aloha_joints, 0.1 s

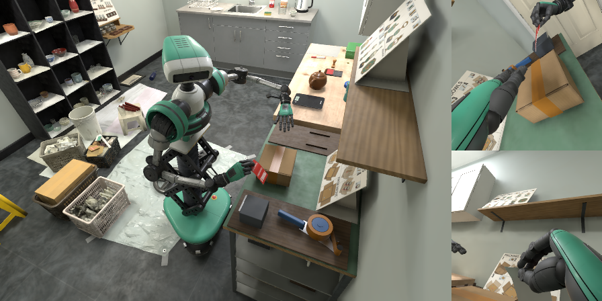R joints -15 13 3 120 123 -40 -77, 489 -105 1032, 52 81 -28, 45 2 89, 0, tips 15 40 124, 23 52 124, 6 52 125, -10 42 56, -22 42 51. L joints 38 73 -35 96 124 -62 -72, 536 285 1003, 13 -25 -96, -26 93 -28, 29, tips 55 -104 74, 27 -143 97, 4 -153 102, -17 -144 98, -40 -123 85. Torso joints 321. Base. Camera 785 -940 1930, -34 66 -67, 90 43 -4
[0.658, 1.278, -0.605, 1.684, 2.156, -1.089, -1.260, 0.30, 0.055, -0.104, 0.074, 0.027, -0.143, 0.097, 0.004, -0.153, 0.102, -0.017, -0.144, 0.098, -0.040, -0.123, 0.085, -0.266, 0.231, 0.054, 2.091, 2.138, -0.701, -1.352, 0.00, 0.015, 0.040, 0.124, 0.023, 0.052, 0.124, 0.006, 0.052, 0.125, -0.010, 0.042, 0.056, -0.022, 0.042, 0.051, 0.321, 0.000, 0.000, 0.000]

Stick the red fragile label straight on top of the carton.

[0.660, 1.277, -0.607, 1.685, 2.152, -1.089, -1.254, 0.30, 0.055, -0.104, 0.074, 0.027, -0.142, 0.098, 0.004, -0.153, 0.102, -0.017, -0.145, 0.098, -0.040, -0.123, 0.085, -0.178, 0.223, -0.084, 2.048, 2.081, -0.597, -1.365, 0.00, 0.016, 0.046, 0.122, 0.022, 0.048, 0.123, 0.006, 0.049, 0.123, -0.010, 0.042, 0.056, -0.021, 0.041, 0.052, 0.321, 0.000, 0.000, 0.000]
